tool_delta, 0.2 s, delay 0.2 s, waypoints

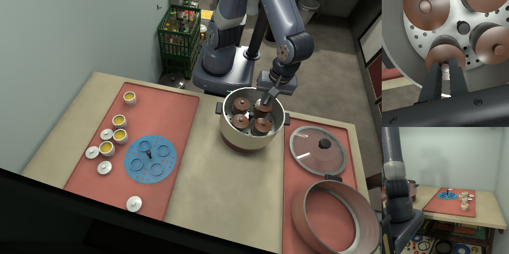R 275 562 445, 0 100 1, -98 0 19, 14. Base. Camera 738, 1 86 52, 100 -1 0

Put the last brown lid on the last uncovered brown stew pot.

R500499510500500500486 B500500500
